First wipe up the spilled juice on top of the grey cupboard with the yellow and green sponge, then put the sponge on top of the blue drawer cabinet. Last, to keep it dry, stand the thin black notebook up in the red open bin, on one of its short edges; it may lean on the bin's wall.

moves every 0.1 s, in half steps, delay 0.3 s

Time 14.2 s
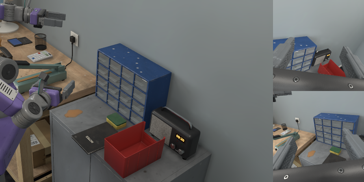C532 R450668517523507597597492477094e376621462 L438647610600507503504491400094e338632547

hold
L505504503501502503500
L516510508503504504500
L535524519505506509500
L555538528508510515500
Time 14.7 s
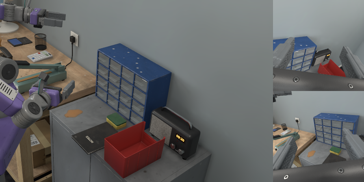C532 R450668517523507597597492477094e376621462 L438647610600508503503492400094e338632547

L572550536513516519500
L579558539514518522500
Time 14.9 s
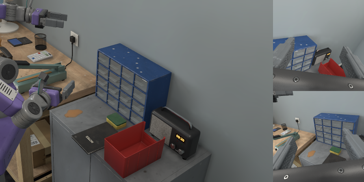C532 R450668517523507597597492477094e376621462 L442649612599510501501493400094e340628552

L582564538515518525500
L580568537517518526500
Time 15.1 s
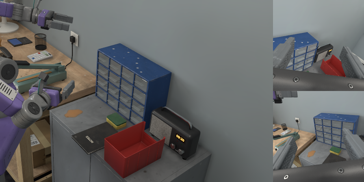C532 R450668517523507597597492477094e376621462 L449654615598517496496498400094e346623563

L577572534517520526500
L576578531516520527497
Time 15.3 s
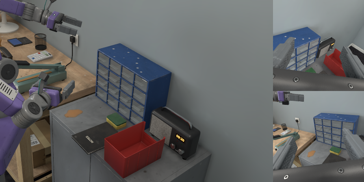C532 R450668518523507597597492477094e376621462 L458661619596526490489503401094e353619574

L571582527516520527500
L565586522516520527495
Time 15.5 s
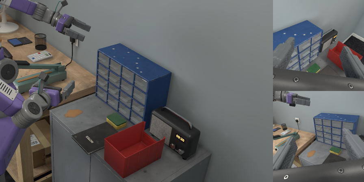C532 R450668517523507597597492477094e376621462 L467668623592536485481508402094e362617585

L558592514519520526500
L552598507519520526497
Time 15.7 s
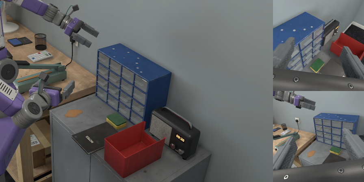C532 R450668518523507597597492477094e376621462 L474677626586546480472511405094e371617595

L543602498516518527500
L533606491516518527496
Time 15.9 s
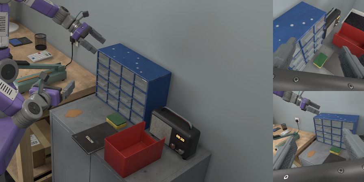C532 R450668517523507597597492477094e376621462 L481687627580556477464514408089e378620604

L523608480517518526500
L512608470516518523497
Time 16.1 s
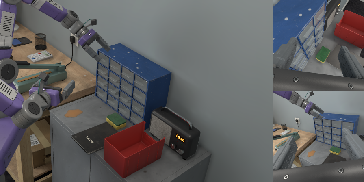C532 R450668517523507597597492477094e376621462 L486698627572565475456515412086e386623612

L504608464514518522500
L500608462514516522497
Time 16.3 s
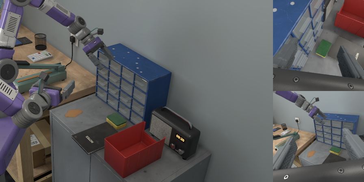C532 R450668518523507597597492477094e376621462 L489710625564573474448516416082e392627617

L501608465514516522500
L505608467514516522500e574542508
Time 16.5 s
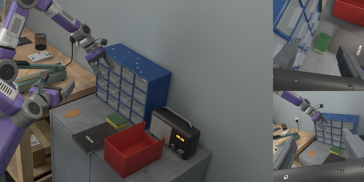C532 R450668517523507597597492477094e376621462 L489721621556579474441516421079e398631620

L515606474512514521500e581550502
L526604483511512518500
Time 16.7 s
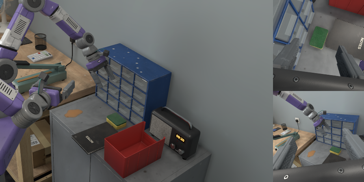C532 R450668517523507597597492477094e376621462 L489733617548584475435515425076e405634621

L535598492509510513500
L539588501508508511497
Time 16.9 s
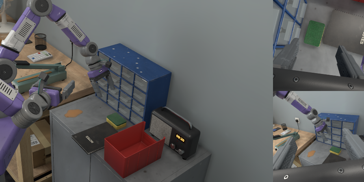C532 R450668517523507597597492477094e376621462 L490744614540589477430513430076e414640622

L535566505506506507497
L526542506503504504500
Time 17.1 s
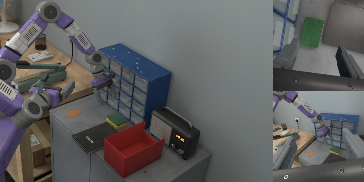C532 R450668517523507597597492477094e375621462 L494755613534592479427511433076e423647621

L514520504502502501497
L504508502
